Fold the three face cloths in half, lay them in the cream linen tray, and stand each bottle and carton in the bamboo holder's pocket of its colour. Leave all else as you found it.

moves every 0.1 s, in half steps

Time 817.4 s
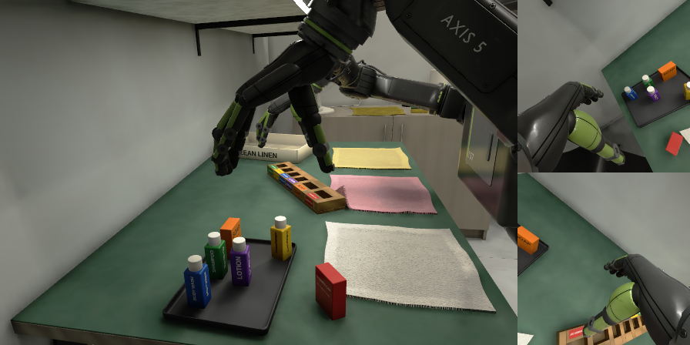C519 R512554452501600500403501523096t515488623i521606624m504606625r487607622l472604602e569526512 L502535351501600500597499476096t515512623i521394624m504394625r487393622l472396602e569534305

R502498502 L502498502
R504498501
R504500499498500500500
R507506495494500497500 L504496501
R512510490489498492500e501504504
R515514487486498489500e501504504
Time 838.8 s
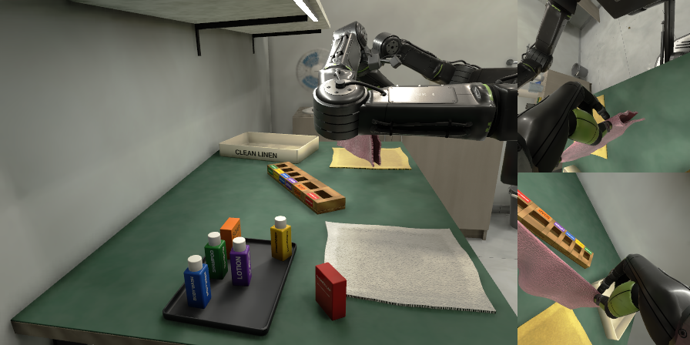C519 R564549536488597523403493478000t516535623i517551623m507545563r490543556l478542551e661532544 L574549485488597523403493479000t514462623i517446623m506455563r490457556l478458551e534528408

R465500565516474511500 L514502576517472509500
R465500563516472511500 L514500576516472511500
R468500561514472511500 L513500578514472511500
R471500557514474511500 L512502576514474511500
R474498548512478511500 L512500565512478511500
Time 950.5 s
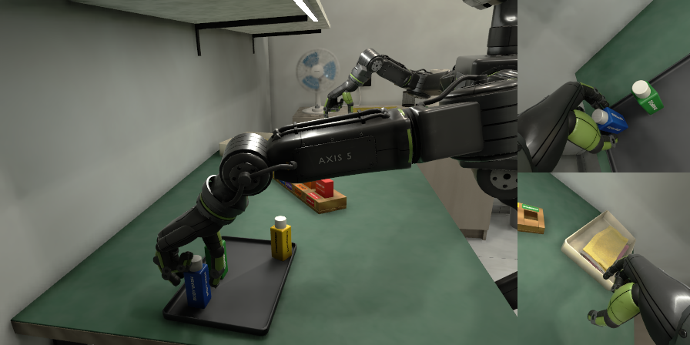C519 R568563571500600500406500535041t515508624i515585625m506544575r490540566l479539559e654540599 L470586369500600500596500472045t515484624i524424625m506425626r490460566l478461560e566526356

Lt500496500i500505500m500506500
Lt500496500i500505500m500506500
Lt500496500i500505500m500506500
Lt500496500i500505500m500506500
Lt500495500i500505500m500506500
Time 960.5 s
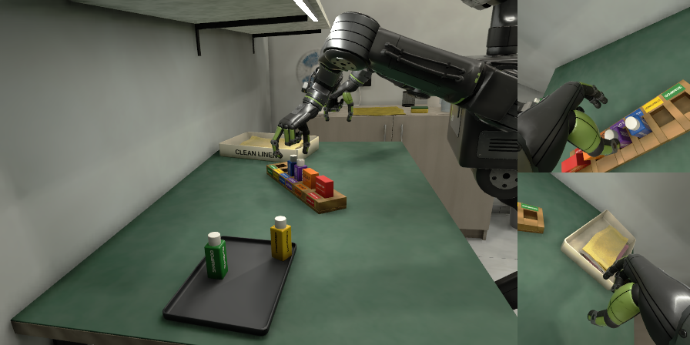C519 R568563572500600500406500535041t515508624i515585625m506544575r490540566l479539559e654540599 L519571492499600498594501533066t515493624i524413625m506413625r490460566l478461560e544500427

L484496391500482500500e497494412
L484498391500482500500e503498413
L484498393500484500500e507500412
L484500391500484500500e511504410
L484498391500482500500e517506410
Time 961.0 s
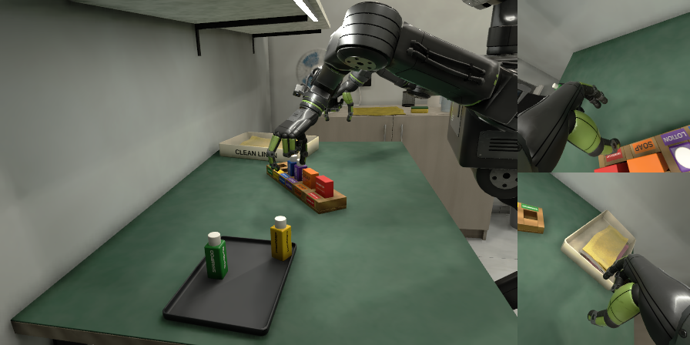C519 R568563572500600500406500535041t515508624i515585625m506544575r490540566l479539559e654540599 L514571463499600499588501548066t515493624i524413625m506413625r490460566l478461560e545499403

L484498391500482500500e523510411
L486498391500484500500e527514414
L486498391500484500500e531516414
L484500391500482500500e536518417
L484500393500482500500
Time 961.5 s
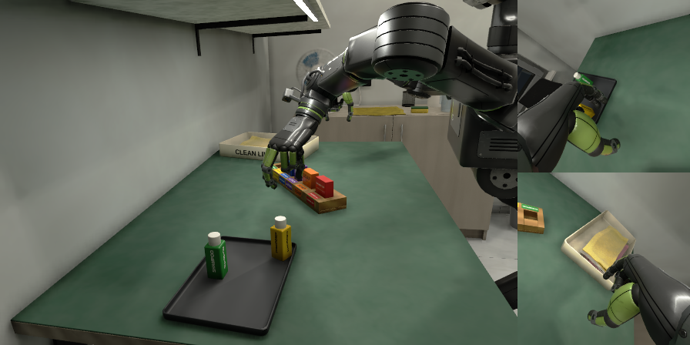C519 R568563571500600500406500535041t515508624i515585625m506544575r490540566l479539559e654540599 L510571434500600499579501561066t515493624i524413625m506413625r490460566l478461560e553503379

L484498393500482500500e540540422
L486498393500484500500e543548425
L486500391500484500500
L488498404500484500500
L490496427500488502500
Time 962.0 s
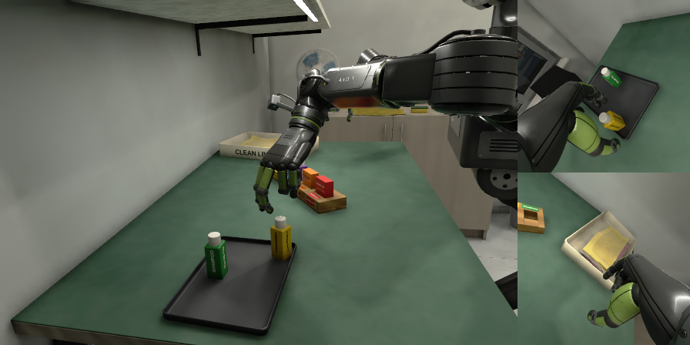C519 R568563571500600500406500535041t515508624i515585625m506544575r490540566l479539559e654540599 L506571406500600500569499573066t515493624i524413625m506413625r490460566l478461560e565514360

L494498456500492502500
L499498482
hold
hold
hold
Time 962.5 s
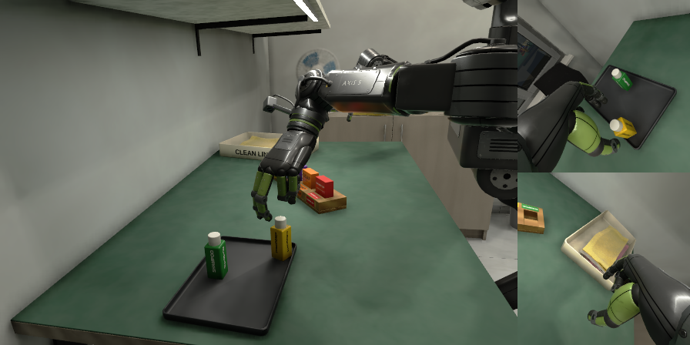C519 R568563571500600500406500535041t515508624i515585625m506544575r490540566l479539559e654540599 L505571400500600500566500575066t515493624i524413625m506413625r490460566l478461560e567516357

hold
hold
L502500502
hold
L502498502
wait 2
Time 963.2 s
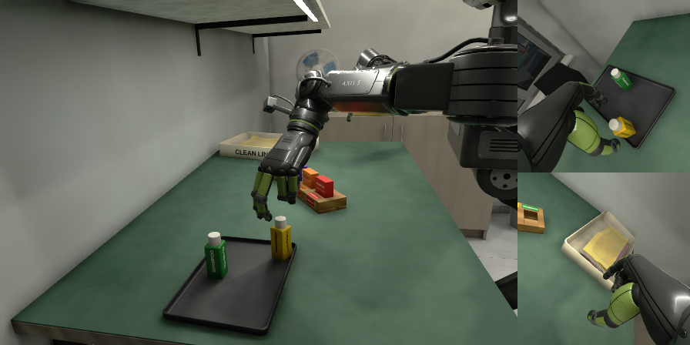C519 R568563571500600500406500535041t515508624i515585625m506544575r490540566l479539559e654540599 L505571401500600500566500575066t515493624i524413625m506413625r490460566l478461560e567516357

L504516499t500494500i500505500m500505500
L507536497
L505550497t500494500i500505500m500505500
L503552496t500495500i500505500m500505500
L502546498t500496500i500505500m500505500e493520503
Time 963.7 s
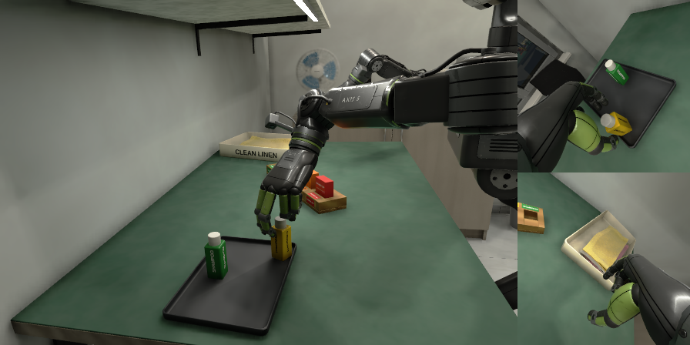C519 R568563571500600500406500535041t515508624i515585625m506544575r490540566l479539559e654540599 L506581400500600500566500575053t515487624i524419625m506419625r490460566l478461560e567519357

L502536500t500496500i500505500m500505500e493522503
L500520500500500500500t500496500i500505500m500505500e496518501
Li500505500m500505500e500508498
L502498498t499497500i500505500m500505500
Lt499497500i500505500m500505500
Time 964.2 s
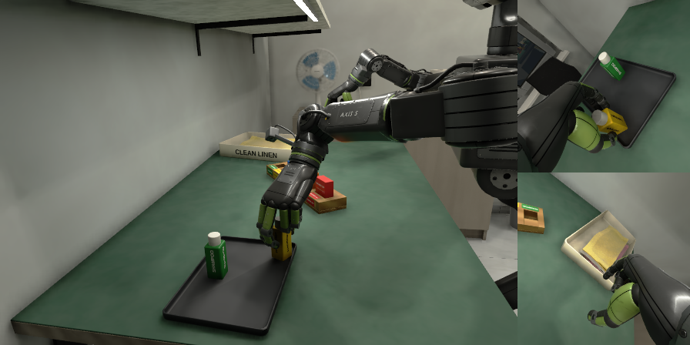C519 R568563571500600500406500535041t515508624i515585625m506544575r490540566l479539559e654540599 L506586400500600500566500575040t515481624i524427625m506427625r490460566l478461560e566523357

Lt500496500i500505500m500505500
Li500505500m500505500
Lt500496500i500505500m500505500
Lt500496500i500505500m500505500
Lt500496500i500506500m500505500
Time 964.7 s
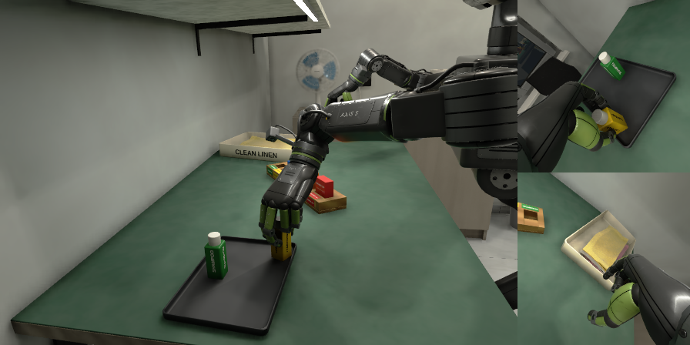C519 R568563571500600500406500535041t515508624i515585625m506544575r490540566l479539559e654540599 L506586400500600500566500575028t515477624i524434626m506434625r490460566l478461560e566523357

Lt500499500i499501500m500501500
Lt500494499i499502499m500502499r500500499l501500499
Lt501489498i499504498m500503498r500500497l501500497
L502494500t501488497i499505498m500504498
L502476500t501488497i499507498m500506498r500500497l501500497
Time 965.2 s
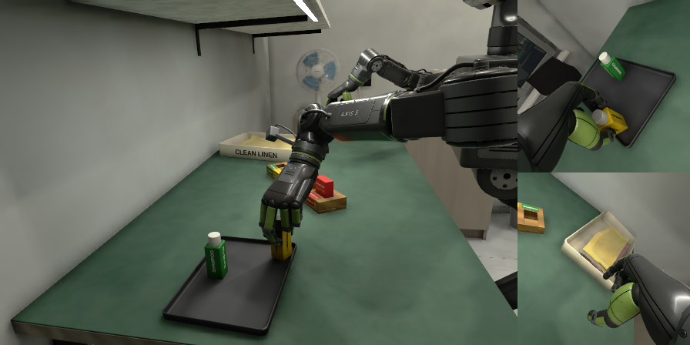C519 R568563571500600500406500535041t515508624i515585625m506544575r490540566l479539559e654540599 L506585400500600500566500575026t515476624i523435625m507435625r490460563l479461557e566522357

L502454500r500500497l501499497
L502428500t501489498
L502408502r500500497l500500498
L503402515500502500500t501488498r500499497l500500498
L505410536500504500500e486462520
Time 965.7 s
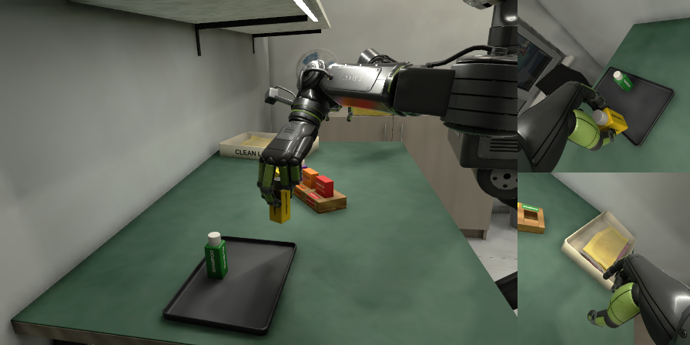C519 R568563571500600500406500535041t515508624i515585625m506544575r490540566l479539559e654540599 L506564402500600500567500574026t515476624i523436625m507436625r490460558l479460553e567519357

L509442567500508500500e470456537
L510476594500512500500i500506499r499499498l500499499e458460551
L510494606500514500500e451466562
L510498606500512500500e452470568
L512500604500512500500r500498499l500499499e453476572
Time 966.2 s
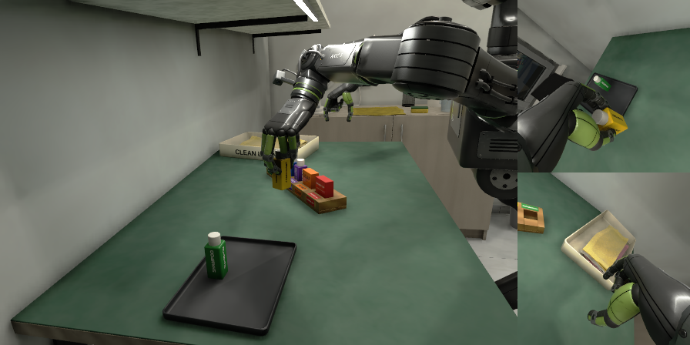C519 R568563571500600500406500535041t515508624i515585625m506544575r490540566l479539559e654540599 L508560428500600500574501567026t515476624i524436626m507435625r490459557l478459552e556509371

L512498604502514500500e459474576
L512498604502514500500
L512498604500514500500
L512498604500514500500
L510496604502512500500
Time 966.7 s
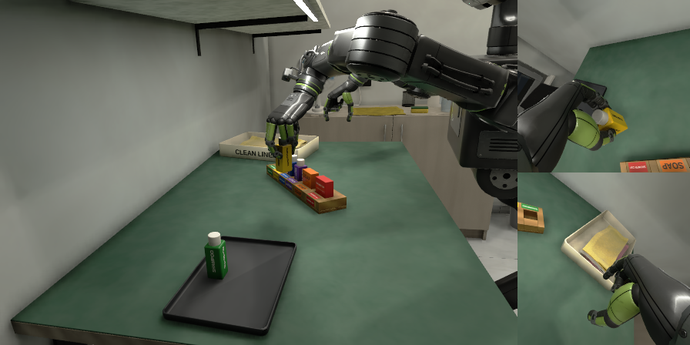C519 R568563571500600500406500535041t515508624i515585625m506544575r490540566l479539559e654540599 L511560456500600500582500557026t515476624i524436626m507435625r490457556l478459551e546503393

L510496604502512500500e481486588
L511498602502514500500e487488589
L513498602502514500500e491494590
L513498602502514500500e495500591
L510496604502514500500e501502592
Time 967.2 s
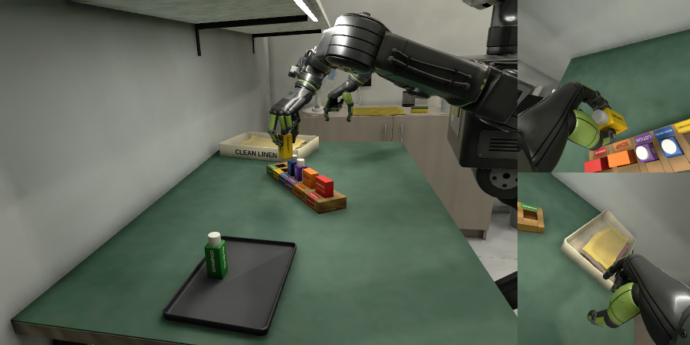C519 R568563572500600500406500535041t515508624i515585625m506544575r490540566l479539559e654540599 L514560485500600500589500546026t515476624i524436626m507435625r490457556l478459551e542501418

L511498602502514500500e505504593
L511498602502514502500e511504592
L509500600502512502500
L510520585500510500500
L507540567502508500500
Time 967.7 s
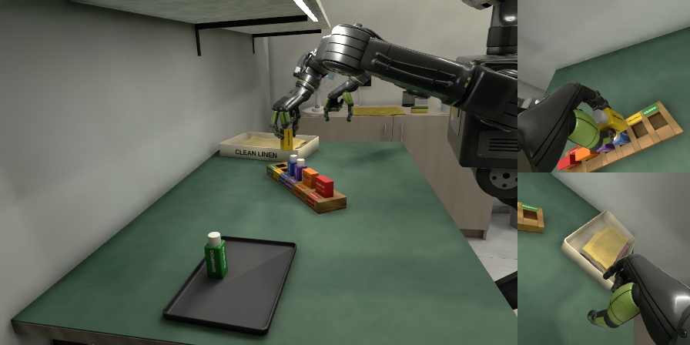C519 R568563572500600500406500535041t515508624i515585625m506544575r490540566l479539559e654540599 L517563511500600500593500536026t515476624i524436626m507435625r490457556l478459551e545504442

L503554535502506500500
L500558508
L501552496
L501538496
L501520496e500506502
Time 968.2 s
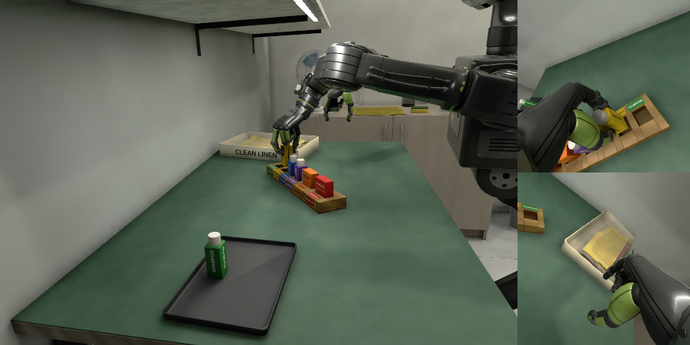C519 R568563571500600500406500535041t515508624i515585625m506544575r490540566l479539559e653540599 L517576514500600501594500534026t515476624i524436626m507435625r490457556l478459551e545512446

hold
hold
L502498498
hold
L502504498
L502510498
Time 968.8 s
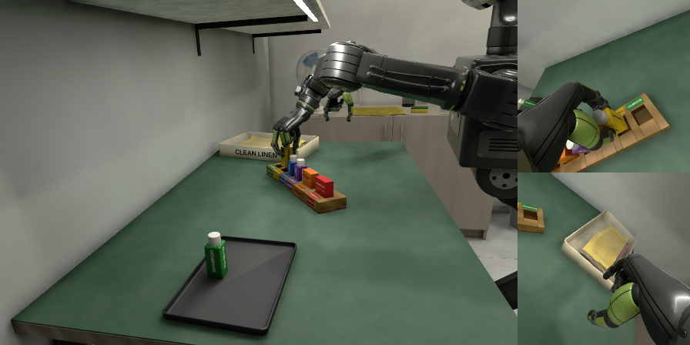C519 R568563571500600500406500535041t515508624i515585625m506544575r490540566l479539559e654540599 L517577514500600501594500534026t515476624i524436626m507435625r490457556l478459551e545512447

L500516498
L500516498
L500516498
L500518498
L501516496
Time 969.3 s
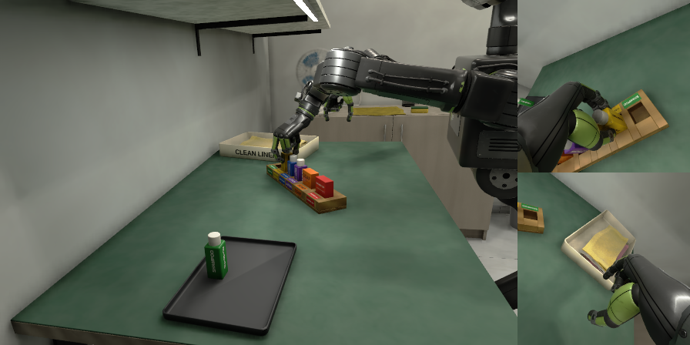C519 R568563571500600500406500535041t515508624i515585625m506544575r490540566l479539559e654540599 L517582515500600501594500534026t515476624i524436626m507435625r490457556l478459551e544515447

L503514496
L502510498t502488497
L500508498
hold
hold
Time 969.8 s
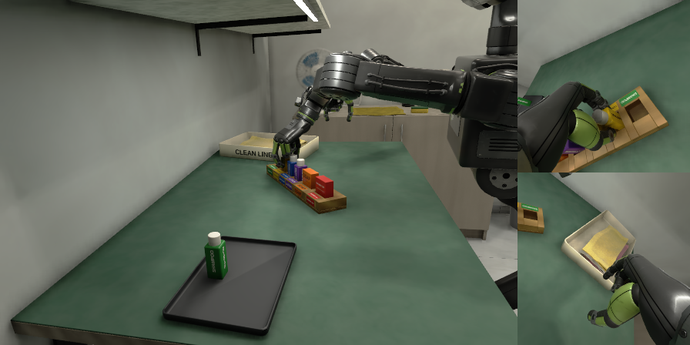C519 R568563571500600500406500535041t515508624i515585625m506544575r490540566l479539559e654540599 L517585514500600501594500534026t516476624i524436626m507436625r490457556l478459551e544517448

hold
hold
L502498498
hold
L503498496
hold
L501498496
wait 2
Lt501494499i499503499m499503499
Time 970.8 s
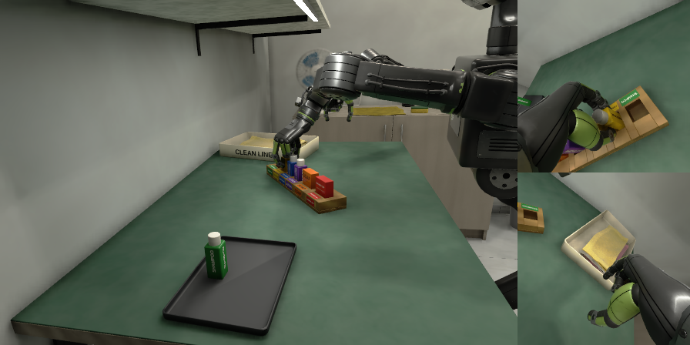C519 R568563571500600500406500535041t515508624i515585625m506544575r490540566l479539559e654540599 L517585514500600501594500534026t516476624i524436626m507435625r490457556l478459551e544517447

Lt500499500i500501500m500501500
Lt500502500i500498500m500498500
Lt500504500i500496500m500495500
Lt500510500i500486500m500487500r500501502l500501501
Lt500519500i500478500m500479500r500503503l500501504
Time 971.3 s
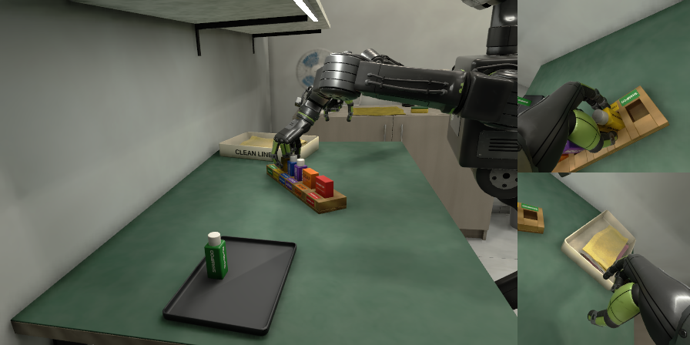C519 R568563571500600500406500535041t515508624i515585625m506544575r490540566l479539559e654540599 L517585514500600501594500534043t516484625i524426626m507426626r490458557l478459552e544517447

Lt499513500i500483500r500502506l500501503
Lr500501504l501501505
Ll501500503
Lr500500502l500500503
L500496498r500500502l500500502
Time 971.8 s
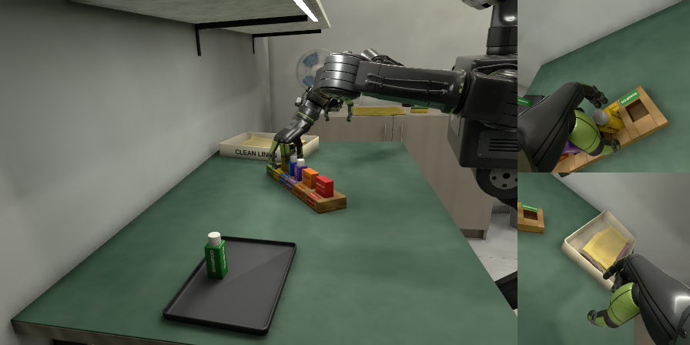C519 R568563571500600500406500535041t515508624i515585625m506544575r490540566l479539559e654540599 L517585514500600501594500534067t515494624i524413626m507413625r490460563l478460558e544517447

L500494498r500500502
L502482498r500500502
L503466496r500500502l501500501
L499448485r500500502e502468488
L490434468500504500500l500501501e498456467
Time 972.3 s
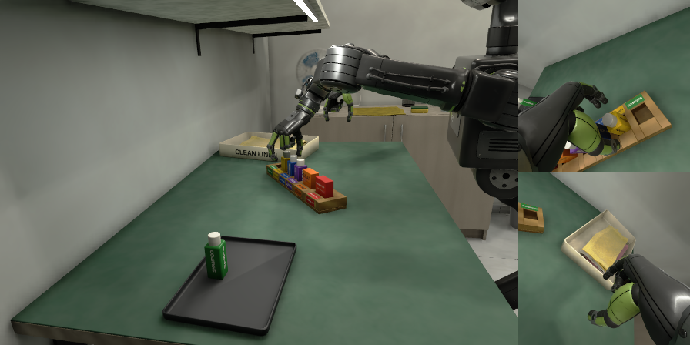C519 R568563572500600500406500535041t515508624i515585625m506544575r490540566l479539559e654540599 L516577513500600501594500534067t515494624i524413626m507413625r490460566l479460559e544513446

L481440439500508500500
L474464412500512500500
L468488394500514500500
L466496390500516500500l501500500e489492386
L468498392498516500500e499494388
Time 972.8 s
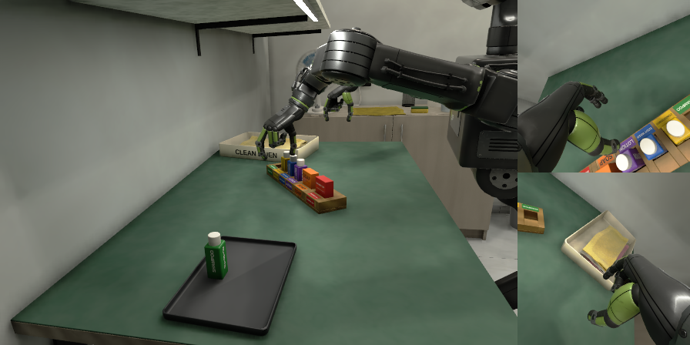C519 R568563571500600500406500535041t515508624i515585625m506544575r490540566l479539559e654540599 L508571488500600501598500522067t515494624i524413626m507413625r490460566l479461560e540507420

L468498392498514502500e506504387
L468498392500514500500e513508389
L466498392500516500500e522510388
L466498390500516500500e528516395
L466500390498514500500e536518397
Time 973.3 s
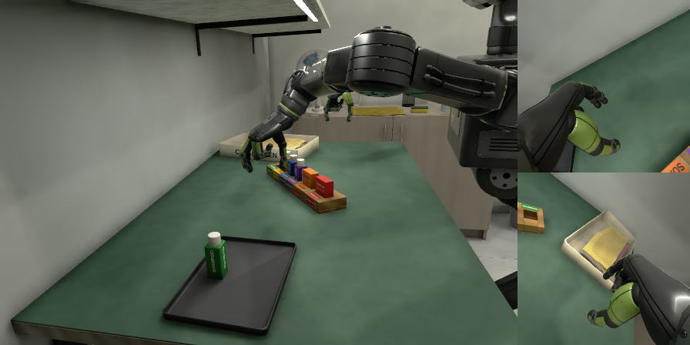C519 R568563571500600500406500535041t515508624i515585625m506544575r490540566l479539559e654540599 L499571459500600501600500508067t515494624i524413626m507413625r490460566l479461560e545509390

L466500390498514500500e541520406
L468498392500516502500e546522411
L466496392500516502500
L466498392500516500500
L466498392500516500500
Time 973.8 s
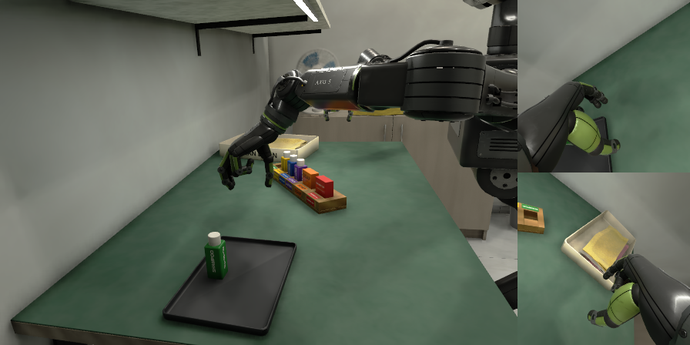C519 R568563571500600500406500535041t515508624i515585625m506544575r490540566l479539559e654540599 L490571430500600501600500493067t515494624i524413626m507413625r490460566l479461560e557516367

L468498392500514502500
L468498392498514502500
L468498392498516500500
L468498392500516500500
L468498392500516502500e524508480
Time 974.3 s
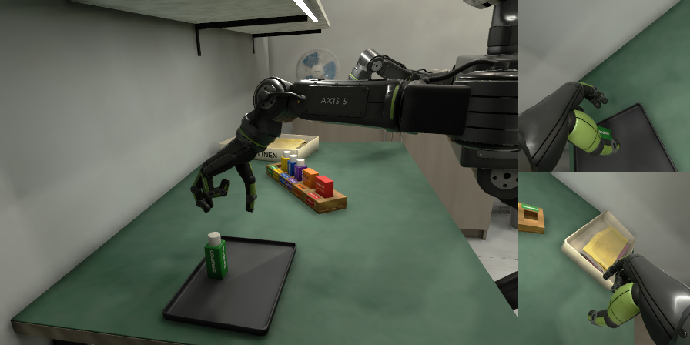C519 R568563571500600500406500535041t515508624i515585625m506544575r490540566l479539559e654540599 L480571401500600501598500479067t515494624i524413626m507413625r490460566l479461560e568523355

L474496405498514502500
L480496425498510502500
L486498455498508502500
L494498480
L500496498500500500500
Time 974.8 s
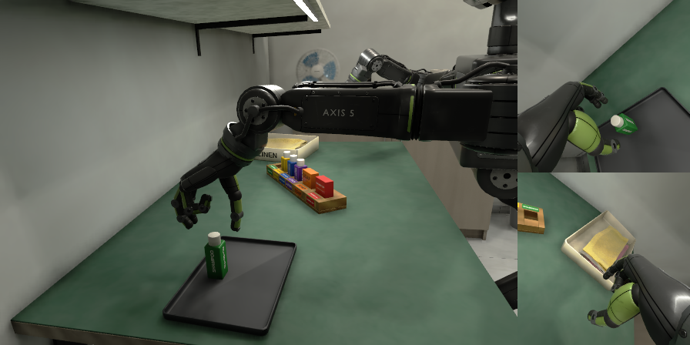C519 R568563571500600500406500535041t515508624i515585625m506544575r490540566l479539559e654540599 L476571387499600500596501472067t515494624i524413626m507413625r490460566l479461560e570524353

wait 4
R502498500 L502496502
hold
hold
hold
L499516504t500495500i499503500m500505500
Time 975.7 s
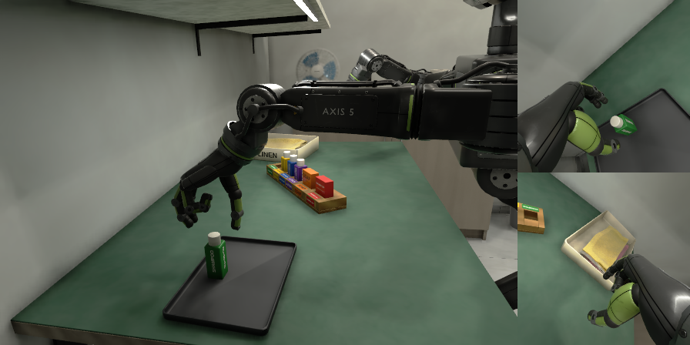C519 R568562571500600500406500535041t515508624i515585625m506544575r490540566l479539559e654540599 L476571387500600500596500473067t515494624i524413626m507413625r490460566l479461560e570523354

L497538504500502500500
L498550502t500495500m500505500
L498552502t500496500i500503500m500505500
L500548500t500496500i500504500m500505500
L502538500t500496500m500505500
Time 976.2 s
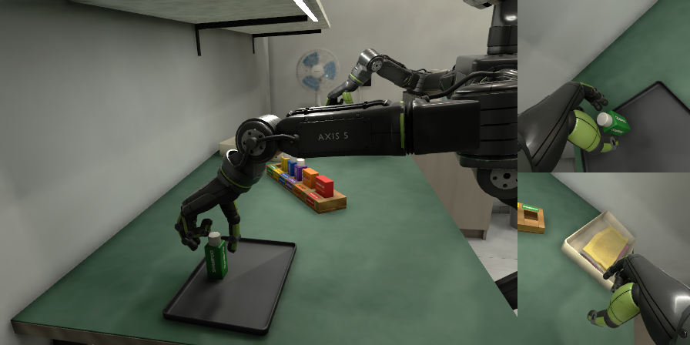C519 R568563571500600500406500535041t515508624i515585625m506544575r490540566l479539559e654540599 L475583388500600500596500472054t515488624i523418626m507420625r490460566l479461560e568526354

L504520501t500496500i500504500m500505500
Lt500496500i500505500m500505500
Lt500496500i500506500m500505500
Lt500496500i500506500m500505500
Lt500496500i500507500m500505500
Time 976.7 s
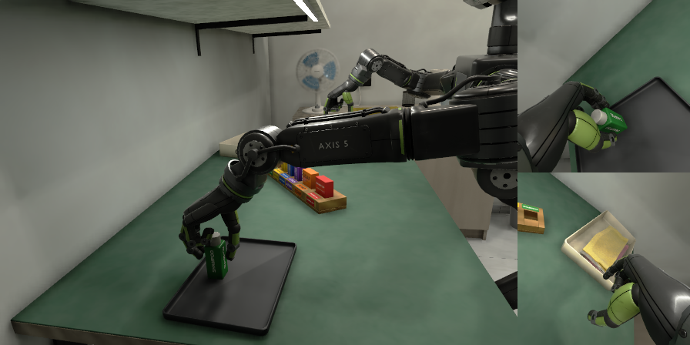C519 R568562571500600500406500535041t515508624i515585625m506544575r490540566l479539559e654540599 L475586388500600500596500472040t515482624i523425626m507428625r490460566l479461560e568526354

Lt500496500i500507500m500505500
Lt500496500i500507500m500505500
Lt500496500i500507500m500505500
Lt500495500i500507500m500505500
Lt500500499m500501500
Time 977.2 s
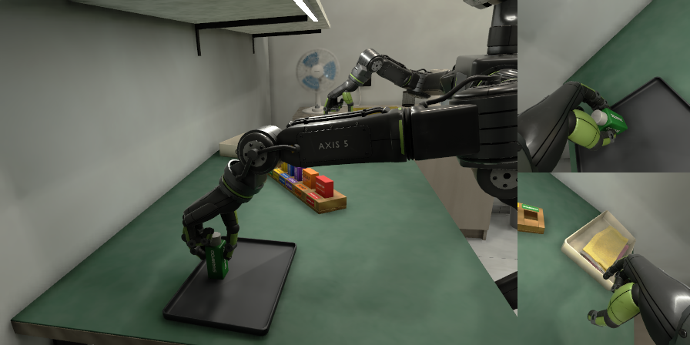C519 R568563571500600500406500535041t515508624i515585625m506544575r490540566l479539559e654540599 L475586388500600500596500472028t515478625i524435626m507435626r490460566l479461560e568526354

Lt500495499i500503499m500502499l500500499
Lt501490498i499504498m499503498r500500497l500500498
Lt501486497i499505498m499505498l501500497
Lr500500497
L502492500i499507498m500506498r500500497l501500497
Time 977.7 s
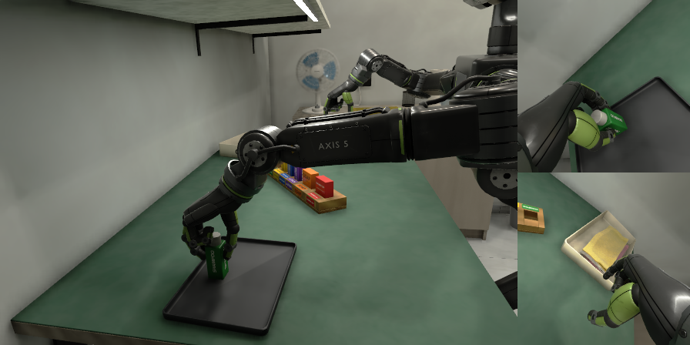C519 R568563571500600500406500535041t515508624i515585625m506544575r490540566l479539559e654540599 L475586388500600500596500472026t515476624i523436626m506436625r490460563l479461557e568526354

L502474500r500500497
L502452500r500500497l500500498
L502424500r500500497l500500498
L503404507e502474502
L509400526500496500500r500499497l500499498
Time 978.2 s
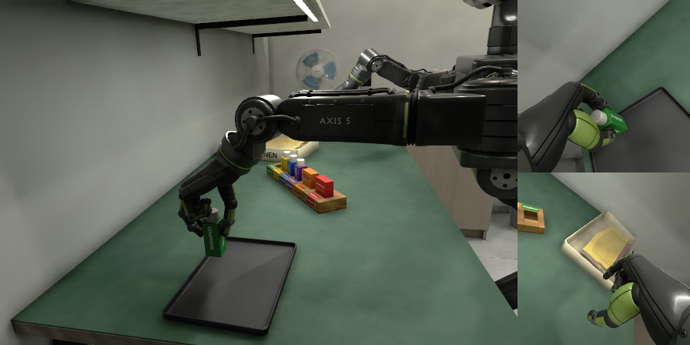C519 R568563571500600500406500535041t515508624i515585625m506544575r490540566l479539559e654540599 L475572388500600500596500472026t515476624i523436626m506436625r490460559l479461554e569523354

L516412552500494500500
L524444578500490500500
L526474597500488500500m500505498r499499499l500499499
L529492605500486500500
L528496607500486500500
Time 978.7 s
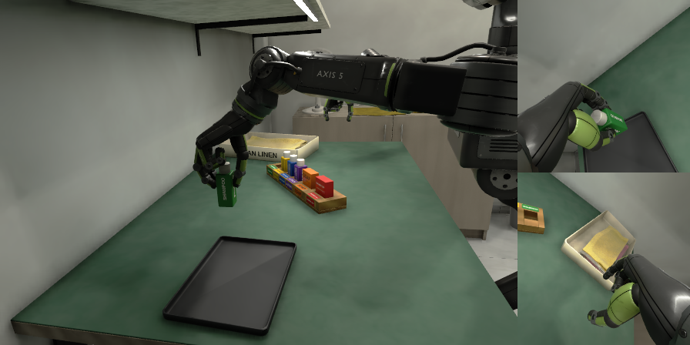C519 R568562571500600500406500535041t515508624i515585625m506544575r490540566l479539559e654540599 L480559409499600500598501481026t515476624i523436626m506436625r490459557l478459552e566518358

L530498606500486498500r500498499l500499499e466470538
L530498606500486498500e463466546
L530496606502486500500e461470552
L530498606502486500500e460472559
L530498606500486500500e458470569
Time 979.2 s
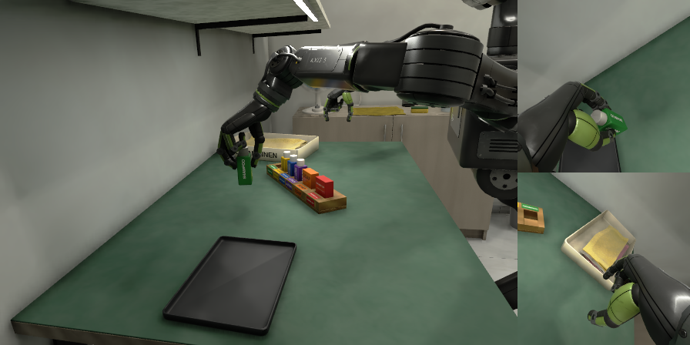C519 R568563571500600500406500535041t515508624i515585625m506544575r490540566l479539559e654540599 L488560437499600500600501494026t515476624i523436626m507436625r490457556l478458551e555510371

L530496606500486500500e459470578
L530498606502486500500e461472584
L529498603502486500500e464478589
L529496603500486500500e469478596
L529498603500486498500e474482603
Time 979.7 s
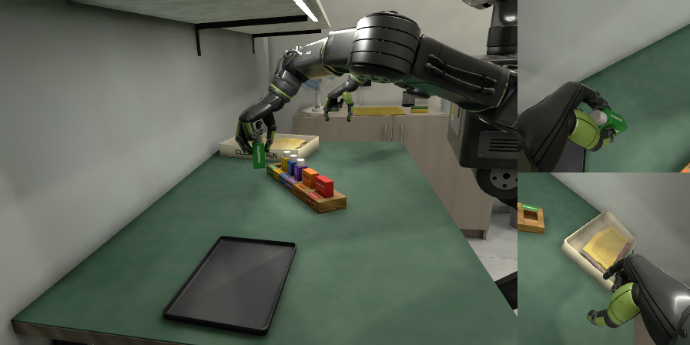C519 R568563571500600500406500535041t515508624i515585625m506544575r490540566l479539559e654540599 L496559466499600500600501507026t515476624i523436626m507436625r490457556l478458551e546503394

L531498604502486500500e481484606
L531498604502486500500e487490608
L529496603500488500500e495494611
L529498603500488500500e501500612
L529498601502486500500e509504614
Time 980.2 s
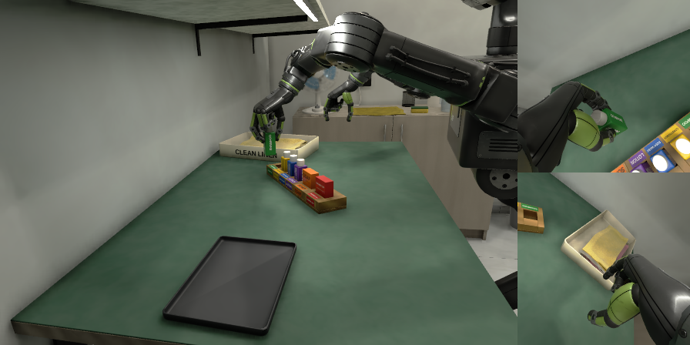C519 R568563571500600500406500535041t515508624i515585625m506544575r490540566l479539559e654540599 L503560495499600500598501520026t515476624i523436626m507436625r490457556l478458551e543501424

L529496601502486500500e517508613
L529498601500486500500e526514617
L530500599500486500500e531528614
L526518587502488502500e524556598
L519538569502492502500e517574579
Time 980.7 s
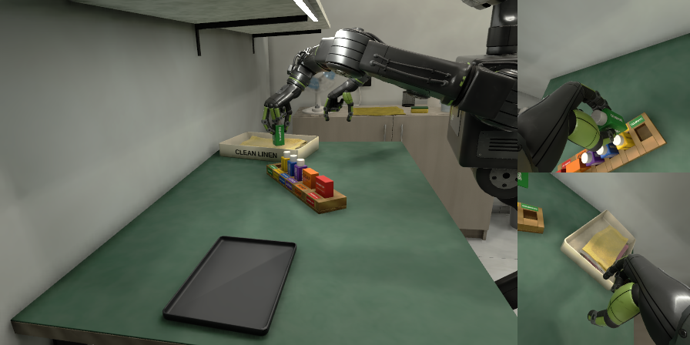C519 R568563572500600500406500535041t515508624i515585625m506544575r490540566l479539559e654540599 L511561522499600500595501532026t515476624i523436626m507436625r490457556l478458551e549508454

L509556536500494500500e507576546
L502562509e497566518
L501556496e493550503
L501540496
L502520498
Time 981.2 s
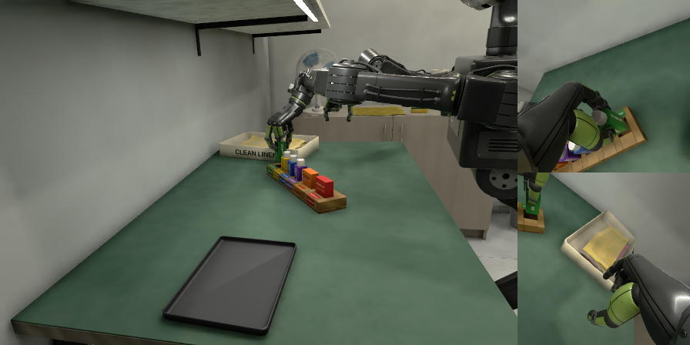C519 R568563571500600500406500535041t515508624i515585625m506544575r490540566l479539559e653540599 L512576527499600500594501535026t515476624i523436626m507436625r490457556l478458551e549523459

hold
hold
hold
Lt502488498
hold
L499498494
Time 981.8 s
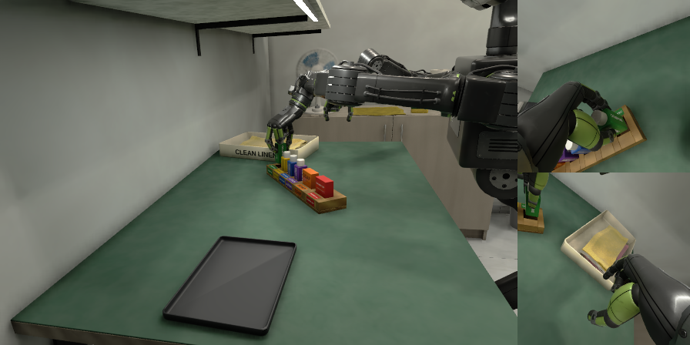C519 R568563571500600500406500535041t515508624i515585625m506544575r490540566l479539559e653540599 L512577527499600500594501535026t515477624i523436626m507436625r490457556l478458551e549523459

L500498492
hold
hold
hold
L502502498500502500500
L502508498498506500500
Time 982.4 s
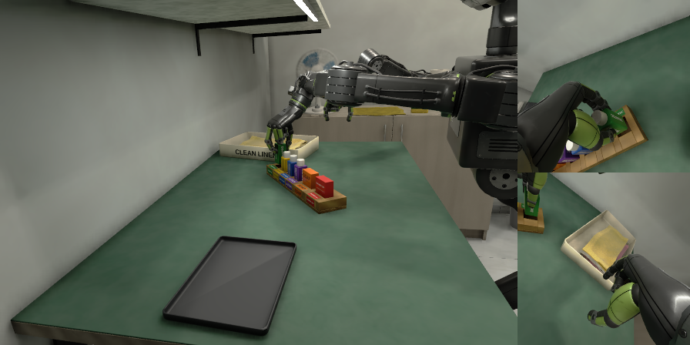C519 R568563571500600500406500535041t515508624i515585625m506544575r490540566l479539559e653540599 L512577526499600500594501534026t515476624i523436626m507436625r490457556l478458551e549523459

L502512498e499524504
L500514498
L501518496
L501518496
L502516498
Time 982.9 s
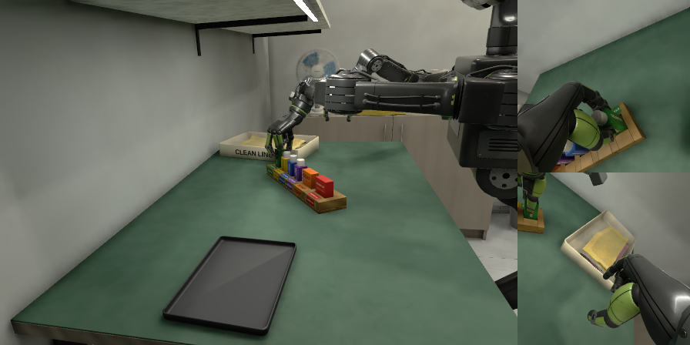C519 R568563571500600500406500535041t515508624i515585625m506544575r490540566l479539559e653540599 L512582526499600499595501532026t515476624i523436626m507436625r490457556l478458551e548528458

L500514498
L500510498
L500506498
L502502498
hold
